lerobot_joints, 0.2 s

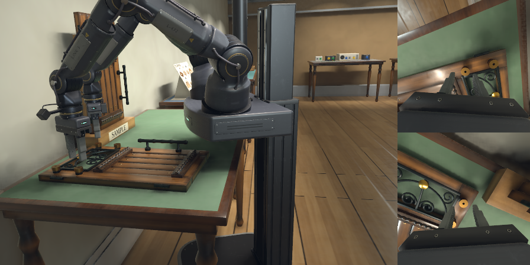R joints -43 72 -51 89 43 46 156, 512 -87 81, 0 0 -100, 15 -99 0, 42. L joints 6 56 12 87 -43 47 -102, 533 173 83, 0 0 -100, 71 -70 0, 42. Torso joints 580. Base. Camera 300 1126 385, -14 -95 -26, -99 16 -4
{"right_j1.pos": -43.4, "right_j2.pos": 72.3, "right_j3.pos": -51.0, "right_j4.pos": 88.6, "right_j5.pos": 42.6, "right_j6.pos": 45.7, "right_j7.pos": 156.0, "right_grip.pos": 38, "left_j1.pos": 6.4, "left_j2.pos": 55.6, "left_j3.pos": 11.9, "left_j4.pos": 86.8, "left_j5.pos": -43.0, "left_j6.pos": 47.1, "left_j7.pos": -101.8, "left_grip.pos": 38, "t1.pos": 580.4, "forward.pos": 0.0, "left.pos": 0.0, "turn_left.pos": 0.0}

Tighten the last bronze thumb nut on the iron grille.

{"right_j1.pos": -47.4, "right_j2.pos": 66.9, "right_j3.pos": -54.0, "right_j4.pos": 92.3, "right_j5.pos": 40.1, "right_j6.pos": 48.7, "right_j7.pos": 156.7, "right_grip.pos": 38, "left_j1.pos": 7.3, "left_j2.pos": 48.7, "left_j3.pos": 13.7, "left_j4.pos": 90.8, "left_j5.pos": -41.1, "left_j6.pos": 50.2, "left_j7.pos": -103.4, "left_grip.pos": 38, "t1.pos": 580.4, "forward.pos": 0.0, "left.pos": 0.0, "turn_left.pos": 0.0}
